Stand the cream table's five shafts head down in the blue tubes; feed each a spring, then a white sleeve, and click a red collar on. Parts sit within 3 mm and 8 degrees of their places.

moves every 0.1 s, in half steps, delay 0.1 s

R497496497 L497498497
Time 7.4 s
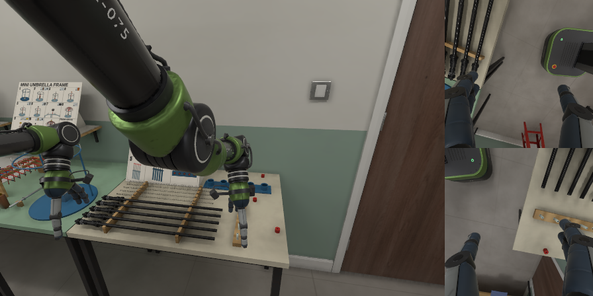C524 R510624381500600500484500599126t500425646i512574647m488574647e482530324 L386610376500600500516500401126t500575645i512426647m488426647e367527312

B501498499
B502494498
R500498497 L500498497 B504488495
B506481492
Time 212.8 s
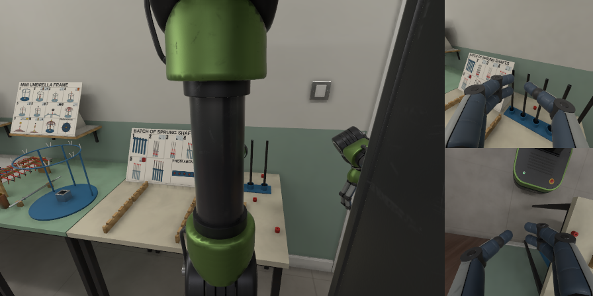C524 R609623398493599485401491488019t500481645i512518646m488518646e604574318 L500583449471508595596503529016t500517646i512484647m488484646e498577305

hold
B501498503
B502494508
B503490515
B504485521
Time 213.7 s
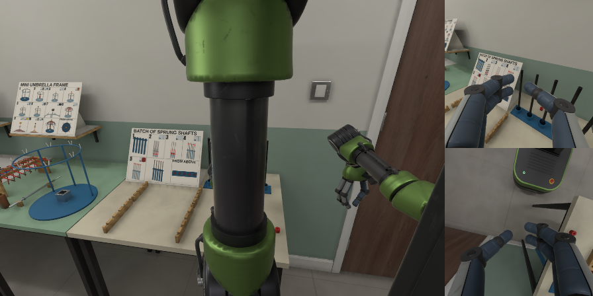C524 R608623405495599484403492478019t500481645i512518646m488518646e612573327 L494582445461508592592503538016t500517646i512484647m488484646e509577300

B512467548
B513463553
B514460558
B515457563
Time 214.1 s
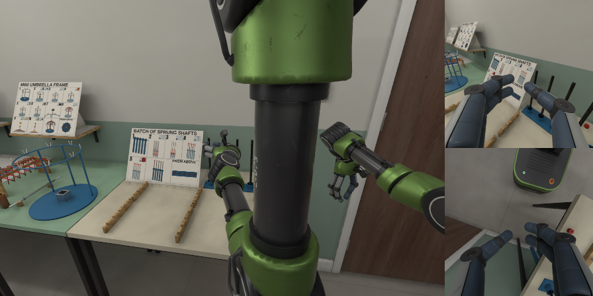C524 R604623415498599484407492463019t500481645i512518646m488518646e621573339 L486583437448508585585503552016t500517646i512484647m488484646e524577296

B517455566
B518452570
B519450573
B519448576
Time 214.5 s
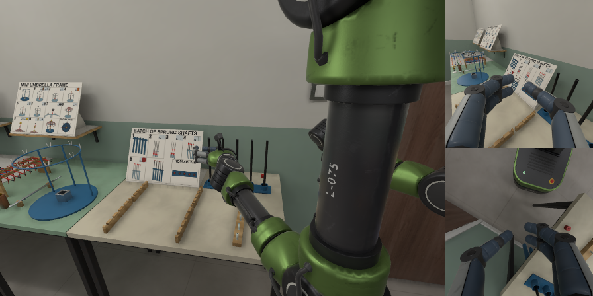C524 R598623428501599484417492445019t500481645i512518646m488518646e629573357 L477582425431508572573503569016t500517646i512484647m488484646e543577295

L501498499 B520447578
B521445581
B522444582
B522443583
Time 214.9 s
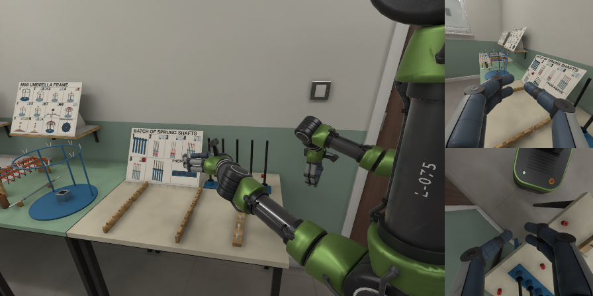C524 R587623440505599484433492426019t500481645i512518646m488518646e634573380 L470582408416508554554503584016t500517646i512484647m488484646e566577298

B522443584
B522443585
B522443585
R500498497 B522443584
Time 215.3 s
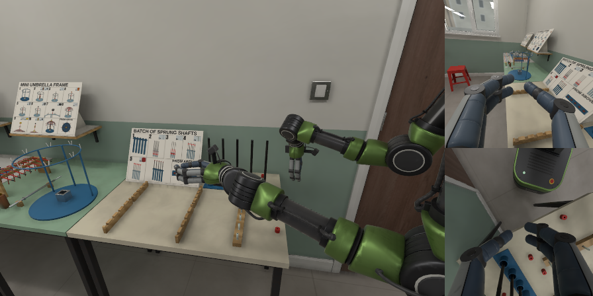C524 R572623451509599486454491412019t500481645i512518646m488518646e633573404 L467582389405508530531503595016t500517646i512484647m488484646e588577308

B521443582
B521444581
B521446579
B520448577
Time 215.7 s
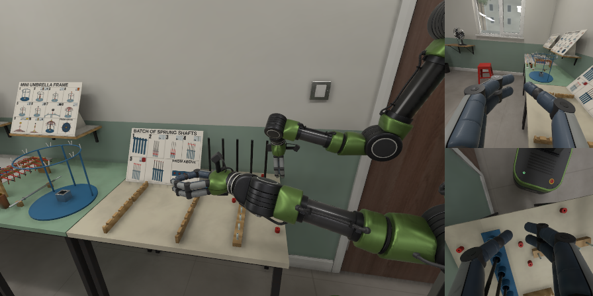C524 R556623456512599489478491403019t500481645i512518646m488518646e627573427 L470582371400508506506503600016t500517646i512484647m488484646e607577322

B519449575
B518451572
B517454567
B516457563
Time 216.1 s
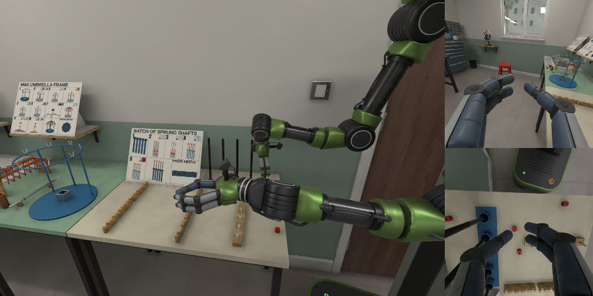C524 R540623458514599492500491400019t500481645i512518646m488518646e617573445 L475582356402508483483503599016t500517646i512484647m488484646e620577339

B515459560
B513462556
B512465550
B511469545
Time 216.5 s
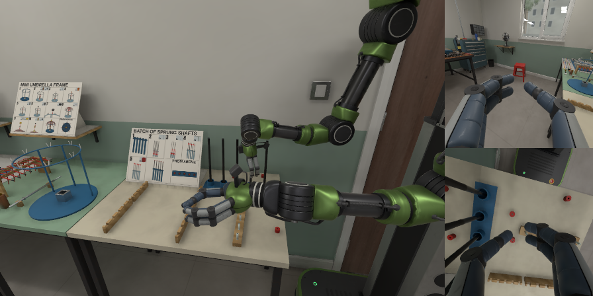C524 R527623457516599494518491402019t500481645i512518646m488518646e606573457 L482582345406508466466503594016t500517646i512484647m488484646e627577353

B509472540
B508476535
B507480529
B505484523
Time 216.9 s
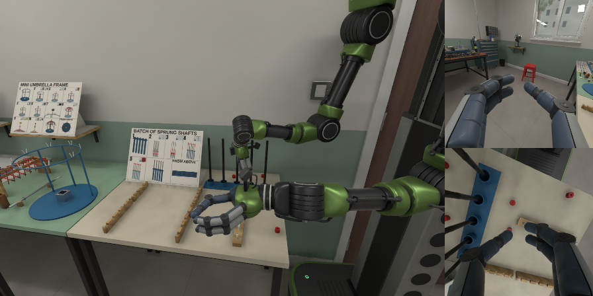C524 R520623455516599496529491405019t500481645i512518646m488518646e598574463 L488582338411508455455503589016t500517646i512484647m488484646e631577363

B503488517
B502493511
hold
hold
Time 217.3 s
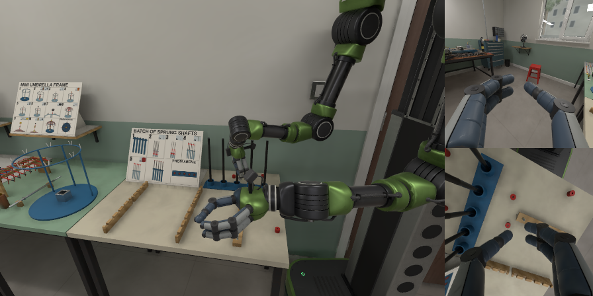C524 R517623454516599497533491406019t500481645i512518646m488518646e596574465 L490582336413508451451503587016t500517646i512484647m488484646e632577366

hold
hold
hold
hold
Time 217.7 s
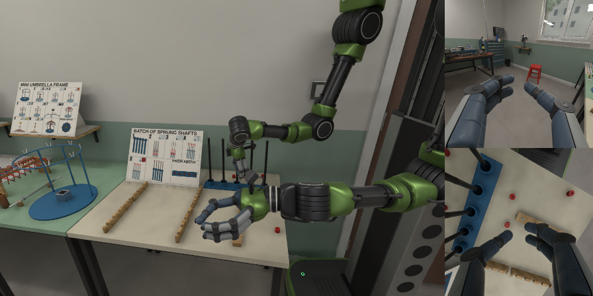C524 R517623453516599497533492406019t500481645i512518646m488518646e596574465 L490582335413508451451503587016t500517646i512484647m488484646e632577366

R503512497500490503500
R503526492500478506500
R506542486498466510500
R506550483498458513500
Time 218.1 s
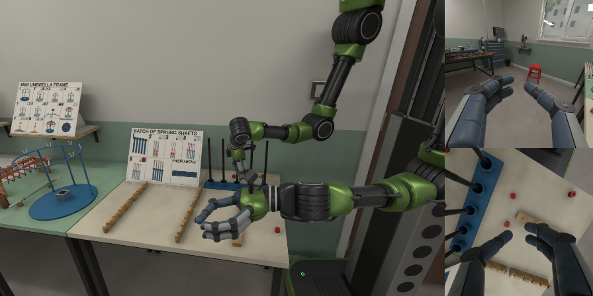C524 R517625453515599498540492409019t500481645i512518646m488518646e598574466 L490582336413508451451503587016t500517646i512484647m488484646e632577366

R507554482497454514500
R507556482497452514500
R507558485498454513500
R506558483498456513500
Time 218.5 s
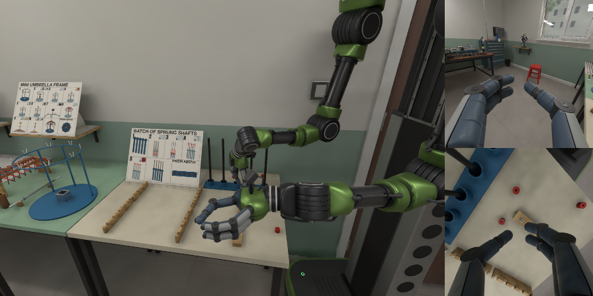C524 R517634450508600500562495422019t500481645i512518646m488518646e605576468 L490582335413508451451503587016t500517646i512484647m488484646e632577366

R506558486498460513500
R504558487498466510500
R503558492497474508500
R503554494497482506500
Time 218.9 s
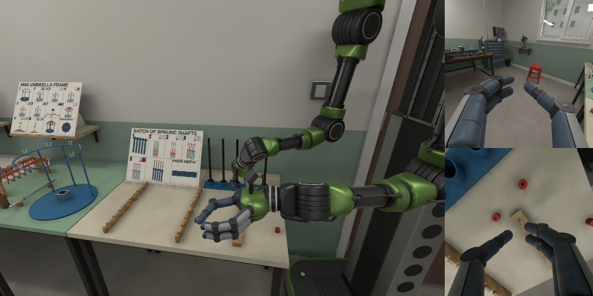C524 R518644447502600501578499438019t500481645i512518646m488518646e610577469 L490582335413508451451503587016t500517646i512484647m488484646e632577366

R504544496499488504500
R504532499
R503518500
hold
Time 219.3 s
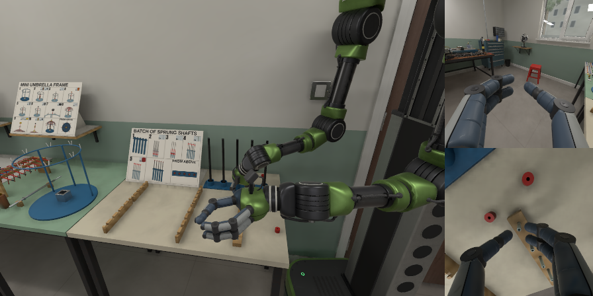C524 R518651447500600500582500443019t500481645i512518646m488518646e610577469 L490582336413508451451503587016t500517646i512484647m488484646e632577366

hold
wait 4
Rt500504500i500496500m500496500
R501500501
hold
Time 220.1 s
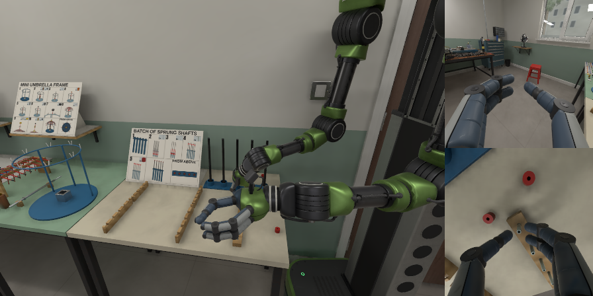C524 R518652447500600500582500443016t500483645i512516646m488516646e610577469 L490582335413508451451503587016t500517646i512484647m488484646e632577366

Rt500504500i500496500m500496500
Rt500504500i500496500m500496500
R503498500
R503490500t500504500i500496500m500496500
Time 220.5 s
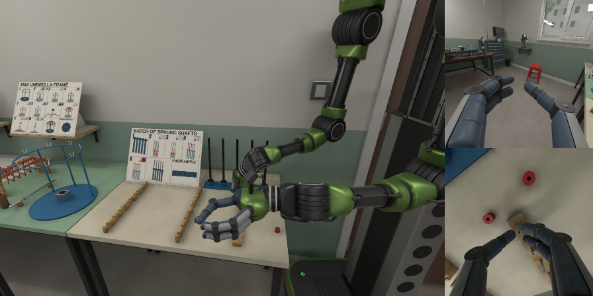C524 R518652447500600500582500443007t500487645i512512646m488512646e610577469 L490582335413508451451503587016t500517646i512484647m488484646e632577366

R501480501t500504500i500496500m500496500
R499462504t500504500i500496500m500496500
R494444508t500499500i500501500m500496500
R481420521t500501500i500499500m500501500
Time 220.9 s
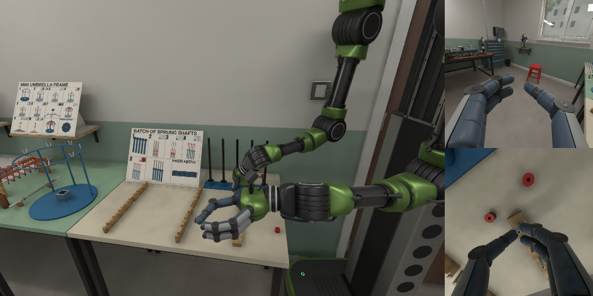C524 R518648447500600500582500443001t500490645i512509647m488508646e611577470 L490582335413508451451503587016t500517646i512484647m488484646e632577366

R470400535t500503498i500497498m500499499
R457384547501500499500t500507497i500494498m500497498
R451378553506500497500
R447376554510500493500
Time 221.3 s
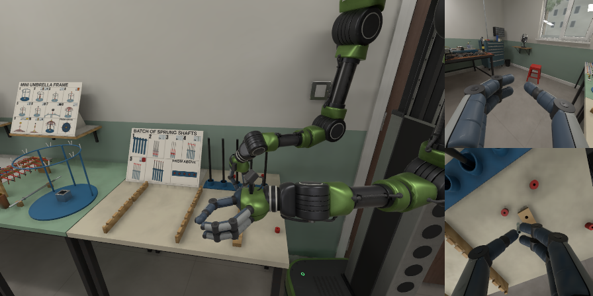C524 R512632453500600500582500443000t500492644i512509646m488506645e608576470 L490582336413508451451503587016t500517646i512484647m488484646e632577366

R444376552513500490500t500503499i500494498
R438376551519500488500
R436378551524500485500i500493497
R434378550527500482500
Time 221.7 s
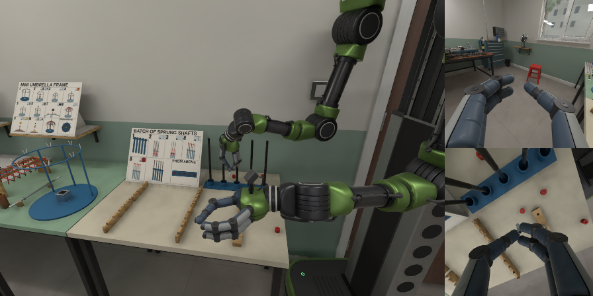C524 R503612462505600508582500443000t500493644i512509647m488504645e594573467 L490582336413508451451503587016t500517646i512484647m488484646e632577366

R434382550527500482500
R437390553524502482500
R440402559521502485500
R444422566519500488500
